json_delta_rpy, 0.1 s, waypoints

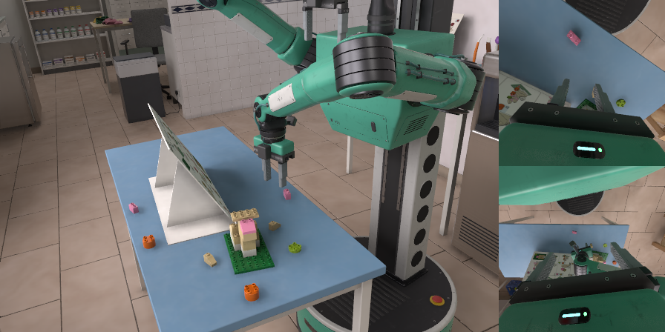R 260 -5 467, 0 0 -100, 0 100 0, 110. L 413 -32 105, 0 0 -100, -13 99 0, 49. Base. Camera 1025 807 645, -48 -76 -43, -83 56 -6

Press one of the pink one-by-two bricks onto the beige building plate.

{"right": {"position": {"x": 0.1, "y": 0.5, "z": -0.1}, "rotation": {"roll": 0.0, "pitch": -0.1, "yaw": 0.0}}, "left": {"position": {"x": -59.2, "y": -35.5, "z": -23.2}, "rotation": {"roll": -0.2, "pitch": 0.2, "yaw": -21.7}}, "base": {"forward": 0.0, "left": -0.6, "turn_left": 0.0}}
